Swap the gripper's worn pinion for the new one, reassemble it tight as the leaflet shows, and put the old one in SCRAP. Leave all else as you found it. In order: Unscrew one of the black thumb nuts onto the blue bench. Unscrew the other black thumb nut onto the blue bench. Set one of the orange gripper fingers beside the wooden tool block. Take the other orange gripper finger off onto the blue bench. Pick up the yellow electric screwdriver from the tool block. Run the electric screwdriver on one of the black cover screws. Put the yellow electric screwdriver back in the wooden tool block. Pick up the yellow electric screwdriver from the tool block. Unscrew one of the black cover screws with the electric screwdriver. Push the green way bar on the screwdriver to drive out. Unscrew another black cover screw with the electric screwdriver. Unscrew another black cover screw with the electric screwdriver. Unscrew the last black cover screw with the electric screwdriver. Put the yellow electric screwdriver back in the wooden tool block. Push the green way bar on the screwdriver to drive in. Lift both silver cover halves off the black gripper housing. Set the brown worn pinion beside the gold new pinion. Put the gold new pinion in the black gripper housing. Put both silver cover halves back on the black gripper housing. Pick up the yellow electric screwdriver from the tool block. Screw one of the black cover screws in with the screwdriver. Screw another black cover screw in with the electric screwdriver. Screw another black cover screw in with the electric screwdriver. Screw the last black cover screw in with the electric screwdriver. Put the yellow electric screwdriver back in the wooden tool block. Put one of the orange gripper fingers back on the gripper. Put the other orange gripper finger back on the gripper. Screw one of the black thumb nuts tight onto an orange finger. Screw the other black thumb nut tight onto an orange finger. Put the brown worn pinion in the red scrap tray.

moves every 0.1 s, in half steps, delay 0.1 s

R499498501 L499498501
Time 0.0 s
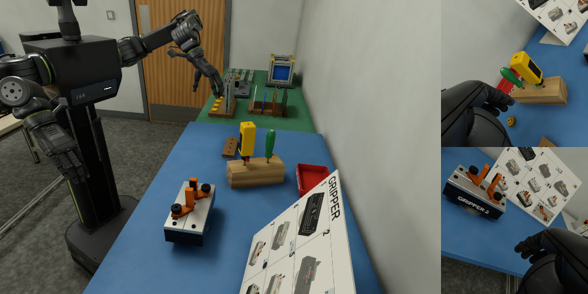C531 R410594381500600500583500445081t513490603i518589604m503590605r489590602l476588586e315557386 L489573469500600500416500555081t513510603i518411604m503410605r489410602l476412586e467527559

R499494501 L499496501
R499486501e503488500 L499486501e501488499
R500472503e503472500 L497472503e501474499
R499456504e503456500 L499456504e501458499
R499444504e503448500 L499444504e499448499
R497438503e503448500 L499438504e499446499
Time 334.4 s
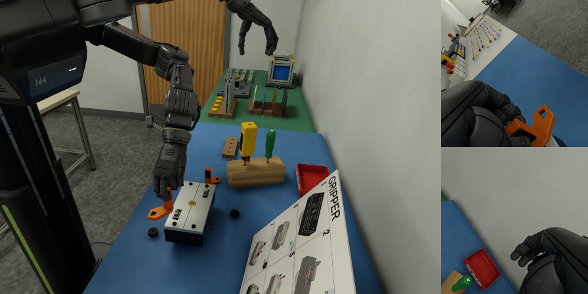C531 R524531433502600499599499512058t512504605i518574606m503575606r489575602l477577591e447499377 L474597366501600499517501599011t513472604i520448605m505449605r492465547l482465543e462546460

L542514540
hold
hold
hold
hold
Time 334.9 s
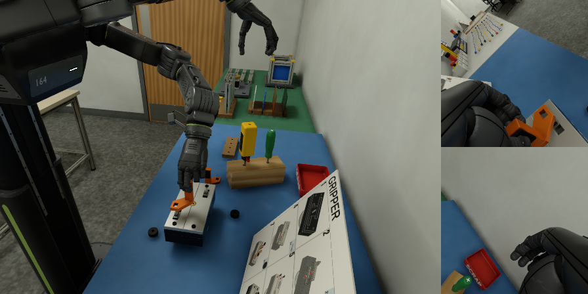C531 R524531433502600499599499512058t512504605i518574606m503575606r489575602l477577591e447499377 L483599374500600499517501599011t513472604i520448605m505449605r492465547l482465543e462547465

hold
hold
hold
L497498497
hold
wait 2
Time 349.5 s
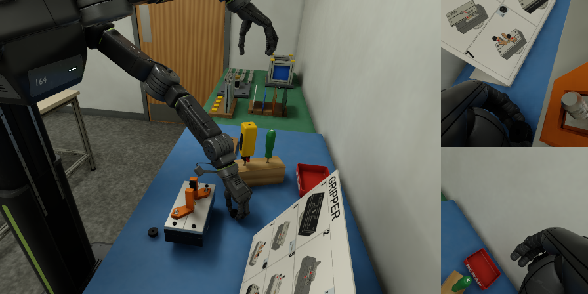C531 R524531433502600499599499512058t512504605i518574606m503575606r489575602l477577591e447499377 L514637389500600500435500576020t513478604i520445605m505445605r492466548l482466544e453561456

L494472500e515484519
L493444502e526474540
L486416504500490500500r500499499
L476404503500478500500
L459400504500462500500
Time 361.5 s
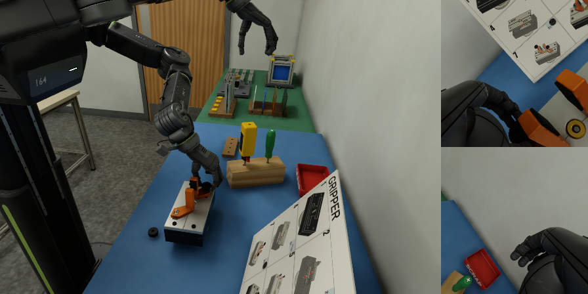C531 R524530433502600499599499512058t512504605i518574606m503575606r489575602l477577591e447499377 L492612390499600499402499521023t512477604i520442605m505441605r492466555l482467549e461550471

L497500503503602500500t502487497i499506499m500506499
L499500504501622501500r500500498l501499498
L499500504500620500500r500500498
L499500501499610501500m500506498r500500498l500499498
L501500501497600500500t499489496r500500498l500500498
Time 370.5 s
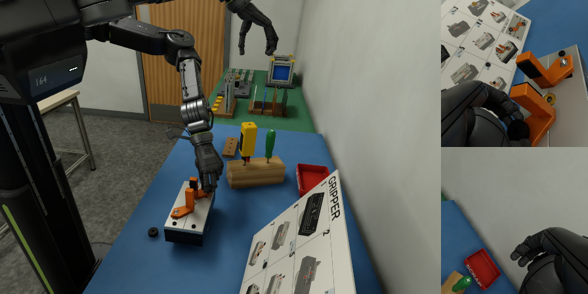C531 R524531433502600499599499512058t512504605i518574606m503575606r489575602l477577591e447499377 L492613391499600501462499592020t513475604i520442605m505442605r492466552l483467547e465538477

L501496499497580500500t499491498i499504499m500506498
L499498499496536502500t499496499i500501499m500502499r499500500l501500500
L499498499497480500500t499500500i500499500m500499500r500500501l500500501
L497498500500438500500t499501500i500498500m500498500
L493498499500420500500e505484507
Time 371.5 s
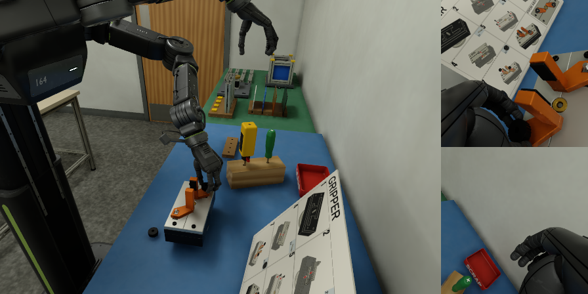C531 R524531433502600499599499512058t512504605i518574606m503575606r489575602l477577591e447499377 L492613391499600500425499567025t513477604i520440605m505440605r492467551l482467546e464543478

L498498496500388497500e486532429
L497500497501464499500i500503500
L497500500501546499500t500497500i500499500m500501500e510476525
L497500503501604499500t501492498i499501500m500504499r499499499l500500499
L499500507500622500500t501486496i499504499m500506498r500500497l500500498
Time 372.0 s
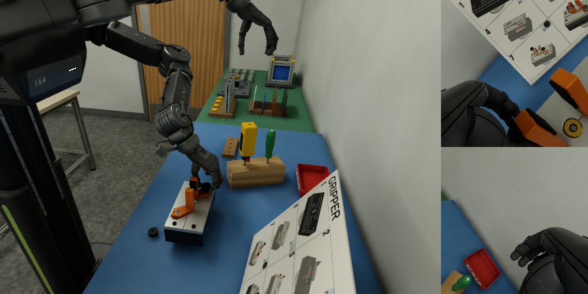C531 R524530432502600499599499512058t512504605i518574606m503575606r489575602l477577591e447499377 L492613390500600500408500539024t513478604i520442605m506439605r492467555l482467550e462549471

L498498506500618500500t501486496i499505499m500506499l501500498e519440530
L500498503499606501500t499488497i500506499r500500498l501500498
L503496503499596501500m499506499r500500498l501500498
L506496500500588500500r500500498l500500498
L504496498499584499500m500506498r500500498l500500498
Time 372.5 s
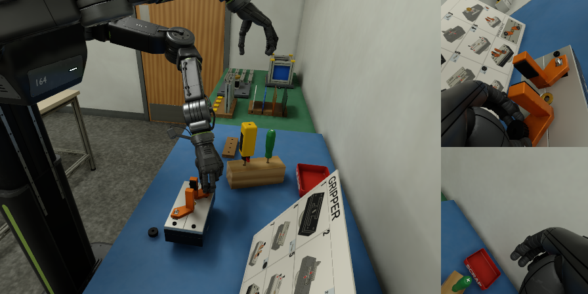C531 R524531433502600499599499512058t512504605i518574606m503575606r489575602l477577591e447499377 L492613391499600501467499594020t514474604i520443605m505441605r492466552l483467547e466536477

L501496499497576500500
L501496499496552502500t497488496r500500498l500500498
hold
hold
Lr500499499l500499499
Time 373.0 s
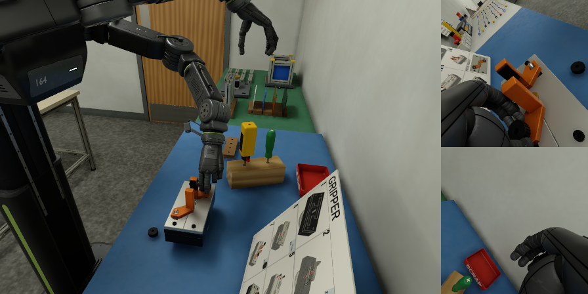C531 R524531433502600499599499512058t512504605i518574606m503575606r489575602l477577591e447499377 L493613391500600500508500600020t515475604i520443605m506442605r492467549l482467544e464542474

hold
L499498499
hold
Lt496488496r499499499l500499499
L499498499
L499498499500496500500t497491497i499504499m500504499
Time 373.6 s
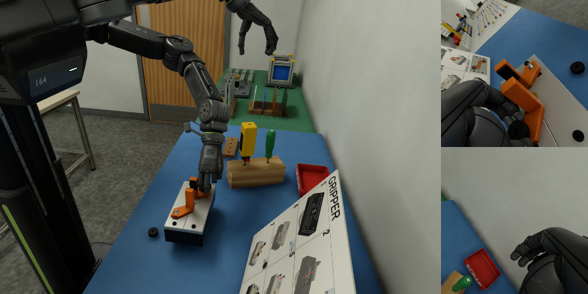C531 R524531433502600499599499512058t512504605i518574606m503575606r489575602l477577591e447499377 L493613391500600500508500600020t515475604i520443605m506442605r492465548l482465543e464542475

L500498497500472500500t500497500i500501500m500501500r501500500
L500498497500444500500t501500500i500499500m500499500r501501501l500501501
L499498499500424500500t501501500i500498500m500499500e512450505
L494498498499416501500t501501500i500498500m500498500e505482507
L493498496499412501500e491530516
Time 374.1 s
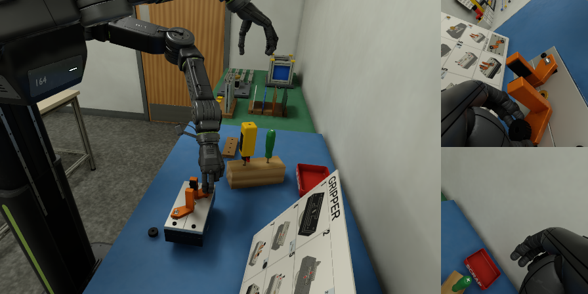C531 R524531433502600499599499512058t512504605i518574606m503575606r489575602l477577591e447499377 L493613391500600501475499597024t515477604i521441605m506440605r492466548l482466544e466536476

L496496496499404499500m500501500e485558508
L500496497500390497500m500502500
L500496497500378497500t497499500i499503500r499500507l501501506
L500496497500370497500i499504500m500504500e479554439
L499496499500388497500t498495499i499502500m499502500e486530431
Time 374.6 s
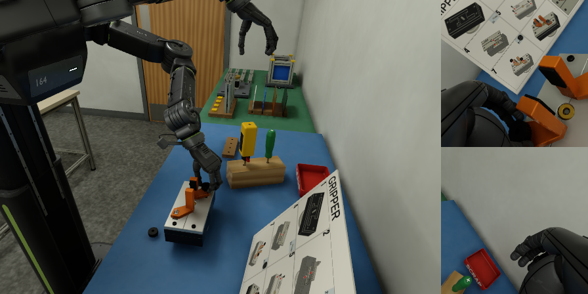C531 R524531433502600499599499512058t512504605i518574606m503575606r489575602l477577591e447499377 L492613391499600500414499551024t514478605i520442605m506441605r492466552l482467547e463546476

L499498499500464497500t501488497i499503499m499504499r500500499l500500499
L497500500501548499500t503484495i499505498m499505498e510476525
L497500503501606499500
L498500506500622500500t503485496i500507499m500506498r500500498l501500498e518448548
L497500503500616500500r500500498
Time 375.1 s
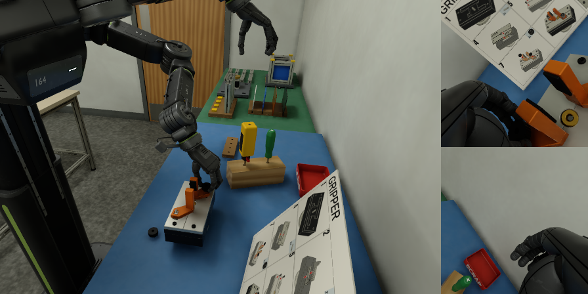C531 R524531433502600499599499512058t512504605i518574606m503575606r489575602l477577591e447499377 L492613390500600500417500556020t514475604i519442605m504443605r492466552l482467547e463546473

L499500501499606501500t500487496i499508498r500500498l501499498
L500498500499596501500i499509498m501507498r500500498l500500498
L503498500500588500500
L503498500499584499500i499508498r500500498l500500498
L499498499497568500500t499491498i499505499m500504499l500499499
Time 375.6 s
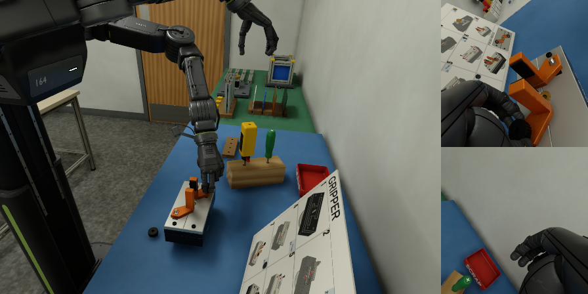C531 R524531433502600499599499512058t512504605i518574606m503575606r489575602l477577591e447499377 L493613391500600501479499598020t514475604i520443605m505443605r492466550l482467545e466535476

L497498500496518502500t499498500i499501500m500501500r500500501l500500501
L497498500499464501500t499500500i500499500m499499500
L496500499500430500500t499501500i500498500m500498500e507464507
L491500498500416500500i500498500m500498500e498504514
L493498496499408501500e488546516
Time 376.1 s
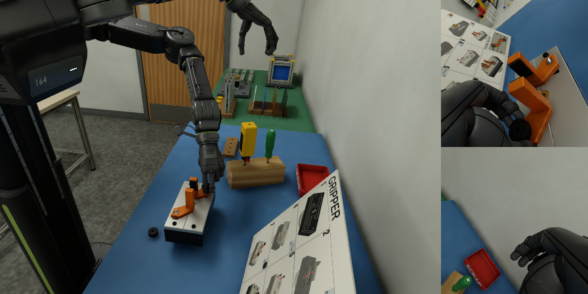C531 R524531433502600499599499512058t512504605i518574606m503575606r489575602l477577591e447499377 L493613391500600501473499596024t513477604i520440606m505441605r492466550l482467545e466536476

L497496497499398499500
L501496499499384499500i500501500
L500496497498374496500t499499500i500505500m500505500r500500505l500500505e480558456
L500496497500370497500
L498496496500408497500t500499500i500501500m501500500e489522440
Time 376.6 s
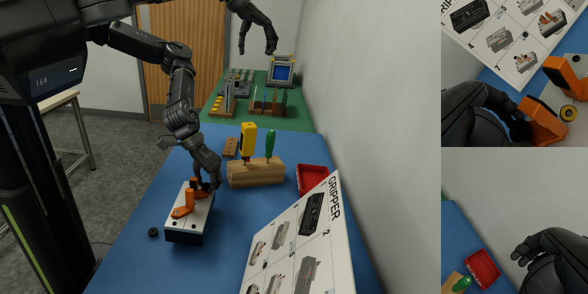C531 R524531433502600499599499512058t512504605i518574606m503575606r489575602l477577591e447499377 L493613391499600499407499536023t512478605i520443606m505443605r492467554l482467549e462549472

L497500497501490499500t502492498i499502499m500500499l500500501
L497500500501568499500t503486496i499504498m500503498r500500498l500500498e513468536
L497500503501614499500t503484495i499506498m499506498l501500498
L498500506500624500500r500500497
L497500503500614500500t500486496i499507498l501500498e517440523
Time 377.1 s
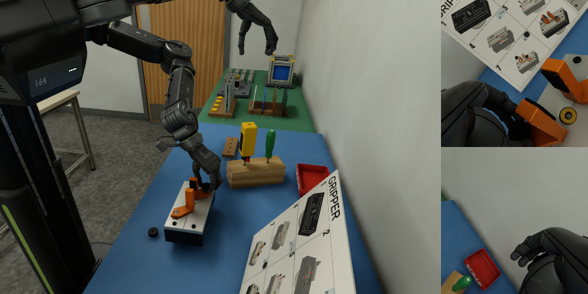C531 R524531433502600499599499512058t512504605i518574606m503575606r489575602l477577591e447499377 L492613391500600501426499568020t515475604i520442605m505442604r492466553l482467548e464544476

L499498501499602501500t499487496r500500498
L501498501499594501500i499508498r500500498l500500498
L503496500499588499500r500500498l500500498
L503496500499586499500t500488497
L499498499497552500500t500494498i500504499m500503499
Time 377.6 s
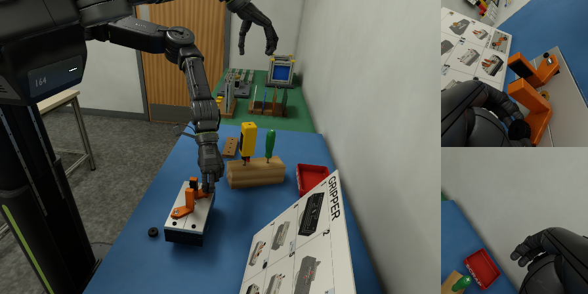C531 R524531433502600499599499512058t512504605i518574606m503575606r489575602l477577591e447499377 L493613391501600501483499599020t514475604i520442605m505442605r492467550l482467545e466536476

L499498499499496501500t499500500i499500500m500499500r500500501l500500501
L497498500499446501500t499501500i500499500e507470504
L493498499499420501500i500498500m500498500e503484511
L491498498499410501500e491530519
L494498498499404499500
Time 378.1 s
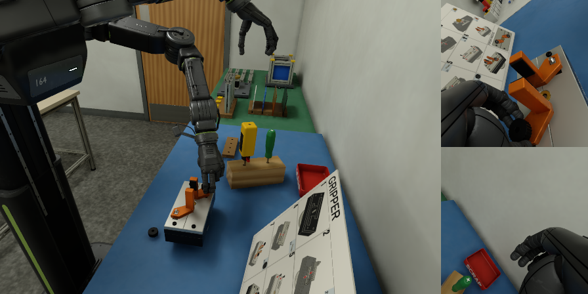C531 R524531433502600499599499512058t512504605i518574606m503575606r489575602l477577591e447499377 L492613391499600501467499594024t513477604i520440605m505440605r492467551l482467546e466536476

L500498497499390499500i500501500
L501496496498378496500m501499500r499500505l500500504
L500496494498370496500t500501500i500499500e480554442
L498496496500378497500t500495499i499502500m500502500r500499503l500500502e484536424
L497498497500448497500t501489497i499504499m500505499r500499498l500500498
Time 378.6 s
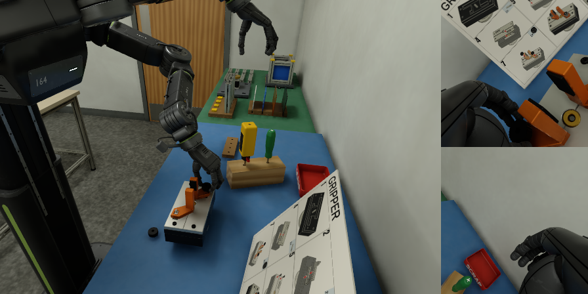C531 R524531433502600499599499512058t512504605i518574606m503575606r489575602l477577591e447499377 L493613391499600499407499536026t513478604i520440605m505439605r491467555l482467550e462549474

L497500500501532499500t501485496i499506499m500507498l501500498e508482515
L497500503503598500500l501500498
L499500504501622501500t502486496i500505499r500500498l501499498e519446554
L497500503500620500500r500500498
L499500501499610501500r500500498l500500498
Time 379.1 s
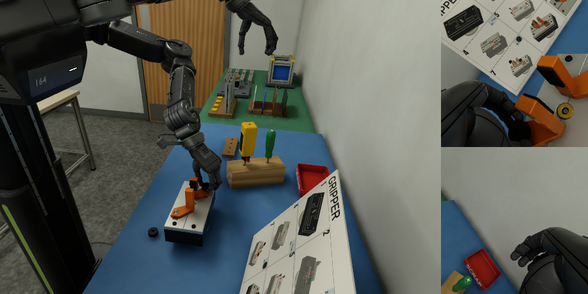C531 R524531433502600499599499512058t512504605i518574606m503575606r489575602l477577591e447499377 L492613391499600501426499568021t513475604i520442605m505442604r492466552l483466547e463546476

L500500500500600500500r500500498l500500498
L503498500500594500500
L504498498499588499500t501488497r500500498l500500498
L501498499497580500500
L497498497496554502500
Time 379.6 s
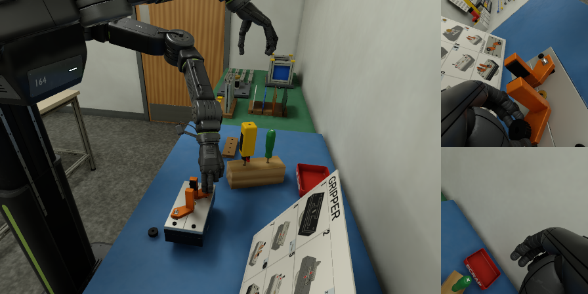C531 R524530433502600499599498512058t512504605i518574606m503575606r489575602l477577591e447499377 L493613391501600502490498600021t514475604i520442605m505442604r492466549l482466544e465538476

Lt499488496r500499499l500499499
hold
hold
hold
L499498499500472500500t499492498i499504500m500503500
